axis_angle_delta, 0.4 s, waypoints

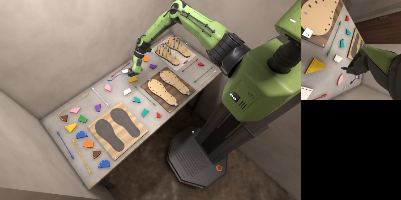R 318 -582 134, 57 -34 -75, 30 93 -20, 0, tips 15 38 126, 16 54 126, 7 44 68, -10 41 60. Base. Camera 577 124 1105, -25 -42 -87, -87 50 1

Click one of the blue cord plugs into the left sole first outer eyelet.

position: 0.0 0.0 0.0; rotation: -0.76 -0.29 -0.58 0.1; thumb: 0.0 1.0 -0.3; index: 0.2 -0.5 -0.2; middle: 0.0 0.0 -0.1; ring: 0.0 0.0 0.0
base: 0.0 0.0 7.1
